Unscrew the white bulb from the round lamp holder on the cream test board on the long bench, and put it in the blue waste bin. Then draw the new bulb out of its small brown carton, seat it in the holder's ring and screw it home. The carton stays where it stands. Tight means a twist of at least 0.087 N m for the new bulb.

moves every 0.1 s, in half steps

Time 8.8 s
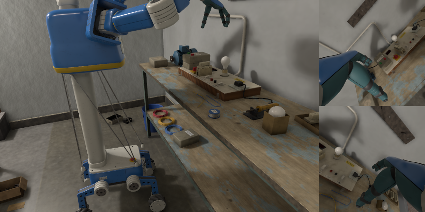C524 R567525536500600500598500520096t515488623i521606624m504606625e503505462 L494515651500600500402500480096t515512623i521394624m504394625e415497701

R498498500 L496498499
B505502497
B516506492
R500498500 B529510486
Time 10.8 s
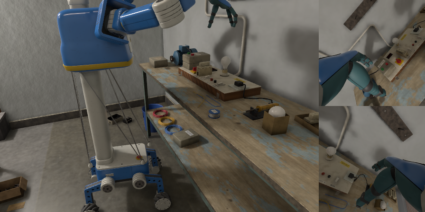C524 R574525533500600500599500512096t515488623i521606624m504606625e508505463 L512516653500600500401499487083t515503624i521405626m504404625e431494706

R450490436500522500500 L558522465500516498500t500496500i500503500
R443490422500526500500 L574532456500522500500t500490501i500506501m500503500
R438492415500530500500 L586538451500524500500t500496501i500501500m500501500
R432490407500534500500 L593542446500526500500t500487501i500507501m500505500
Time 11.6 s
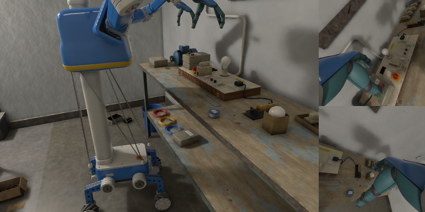C524 R552522502500600500596500474096t515488623i521606624m504606625e473491447 L543530635499600500401499516076t515498624i521407625m504407625e473514701

R428488406500534500500 L595540449499526498500
R426488406500534500500e364444519 L594542451499526498500t500501500
R426486406500536500500 L594542451500526498500
R426486406500536500500 L596542451499526498500
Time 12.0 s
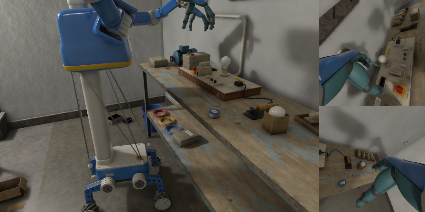C524 R536520482501600500586499450096t515488623i521606624m504606625e446479449 L563539624499600501406499535078t515500624i521407625m504407625e487521691

R430488405500534500500 L597540449499526498500
R433490410500532502500e414498524 L594540451499524498500
R437490419500530502500e434522509 L594540451499524498500
R448490434500526500500e455534497 L596542451499526498500
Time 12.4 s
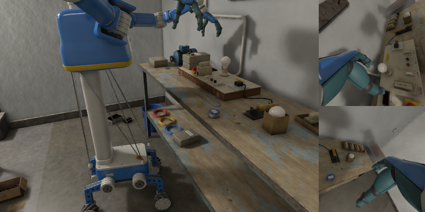C524 R524519466500600501574500433096t515488623i521606624m504606625e427478455 L581548614499600500414499550078t515500624i521407625m504407625e499525678

R464492452500518500500e472526495 L596544451499526498500
R478494472498510500500e486516497 L591552454499526498500
R488496489498504501500 L582566460499524498500
L563578470498518500500
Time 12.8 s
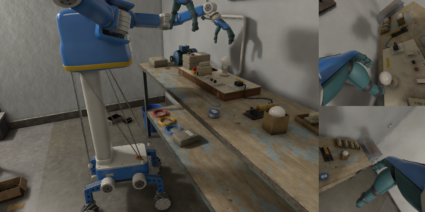C524 R521519460500600500570500428096t515488623i521606624m504606625e423482454 L598559604499600501423499564078t515500624i521407625m504407625e509527661

L541584483
R497496505500500500500 L521576497
L505554503499500498500
L499532504
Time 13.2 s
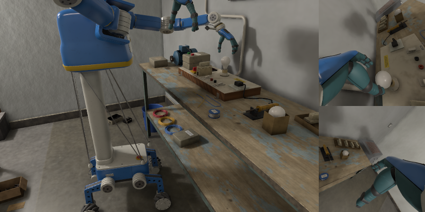C524 R521519460500600500570500428096t515488623i521606624m504606625e423482454 L603572603499600500425500566078t515500624i521407625m504407625e511532652

hold
hold
hold
hold
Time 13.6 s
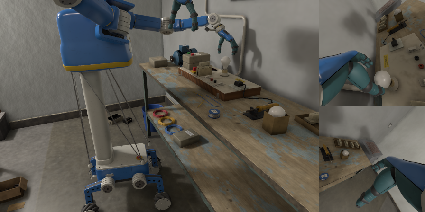C524 R521518460500600500570500428096t515488623i521606624m504606625e423482454 L603573603500600500425500566078t515500624i521407625m504407625e511533652

hold
L497496503
R495494503 L495494505
L495494505
hold
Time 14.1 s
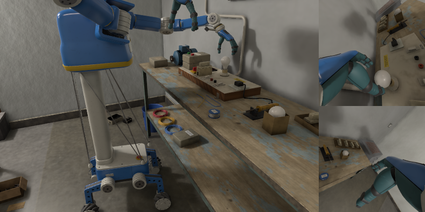C524 R521518460500600500570500428096t515488623i521606624m504606625e423482454 L602573603500600500425500566078t515500624i521407625m504407625e510533653

R497496503
hold
Lt500498500i500502500m500501500
L498502501t500494500i500506500m500505500
L498510501
L498524501m500505500
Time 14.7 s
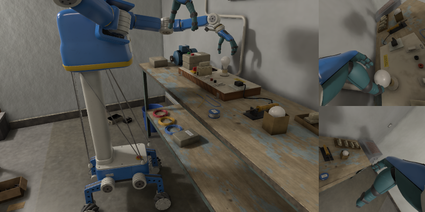C524 R521518460500600500570500428096t515488623i521606624m504606625e423482454 L602573603500600500425500566072t515497624i521411625m504409625e510534653

L498536501t500494500i500504500m500502500
L498544501t500499500i500501500
L498546501i500499500
L498538501
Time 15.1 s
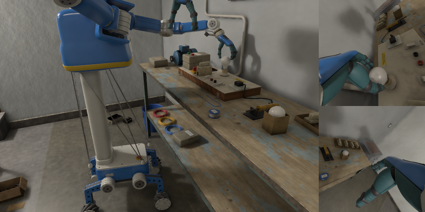C524 R521518460500600500570500428096t515488623i521606624m504606625e423482454 L603582603500600500425500566065t515493624i521414625m504412625e510537652

L498526501i500499500
L498514501
hold
hold
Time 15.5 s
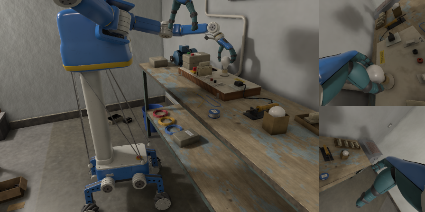C524 R521518460500600500570500428096t515488623i521606624m504606625e423482454 L603586603500600500425500566066t515493624i521413625m504412625e509539651

Lt500498500i500502500m500501500
Lt500487500i500512500m500512500
Li500512500
Lt500495500i500506500m500507500
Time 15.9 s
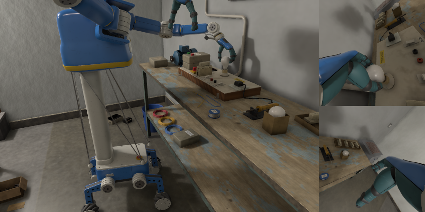C524 R521518460500600500570500428096t515488623i521606624m504606625e423482454 L603586603500600500425500566054t515488625i521419626m504420626e509539651

Lt500496500i500502500m500497500
Lt501487499i500506499m500499499
Lt501480497i499511498m500503498
L498496501500486500500i499511499
L498496501500464500500t501479496i499515498m500507499e496498517
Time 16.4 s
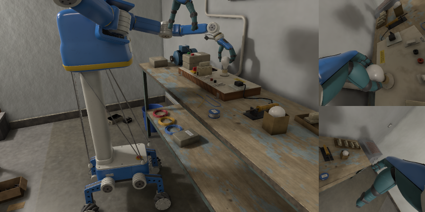C524 R520518461500600500570500428096t515488623i521606624m504606625e423482454 L602586603500600500424500565052t515486624i521419625m504419625e509539651

L498496501500436500500e492512517
L498496501500412498500t502480497e491534496
L498496501500394500500
L498494501500384500500
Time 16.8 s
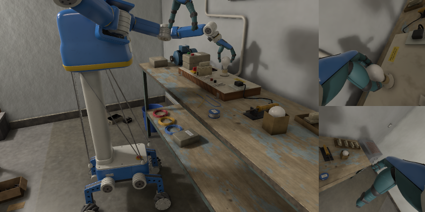C524 R521518460500600500570500428096t515488623i521606624m504606625e423482454 L602586603499600500400499509052t515486624i521419625m504419625e508544652

L500496502500390500500
L498496501500410498500
L498496501500438498500
L496496501502468500500
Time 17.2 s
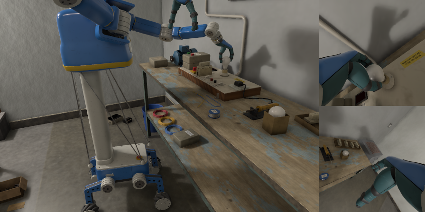C524 R521518460500600500570500428096t515488623i521606624m504606625e423482454 L603586603500600500410500456052t515486624i521419625m504419625e510543642

L497496503
hold
hold
L498490501
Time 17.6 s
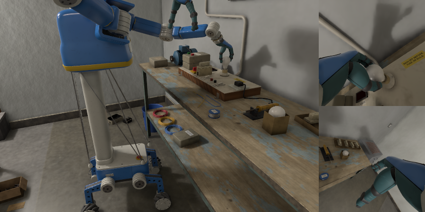C524 R521518461500600500570500428096t515488623i521606624m504606625e423482454 L602586603500600501411500455052t515486624i521419625m504419625e511543640

L498480501
L498464500
L494452501
L480436506
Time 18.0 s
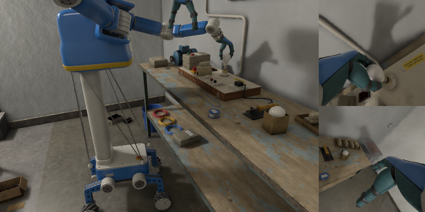C524 R521518460500600500570500428096t515488623i521606624m504606625e423482454 L602581603500600501411500455052t515486624i521419625m504419625e511541640

L464426512498500501500
L448414520
L437408530e492480558
L430406543500500502500
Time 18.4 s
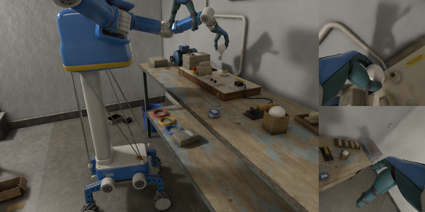C524 R521518460500600500570500428096t515488623i521606624m504606625e423482454 L593564607499600500411499455052t515486624i521419625m504419625e510538649

L427414554499500504500
L430430569499500506500
L430444584
L433458597499502504500
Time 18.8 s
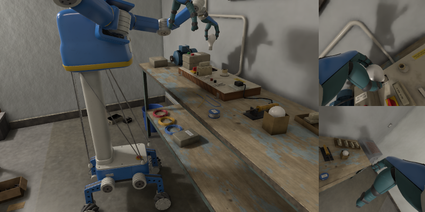C524 R521518460500600500570500428096t515488623i521606624m504606625e423482454 L580551620497600499411497455052t515486624i521419625m504419625e506536663

L434470601499502504500e448490595
L434478603e440468603
L428482604499500504500e429450608
L425484599497500505500e418452602
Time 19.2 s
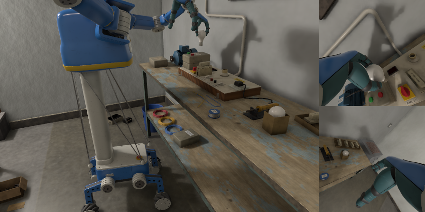C524 R521518461500600500570500428096t515488623i521606624m504606625e423482454 L569548637496600498410496456052t515486624i521419625m504419625e494532682

L423486599e410464591
L422488594497500503500e407476578
L420492594499500504500
L418492591499500504500
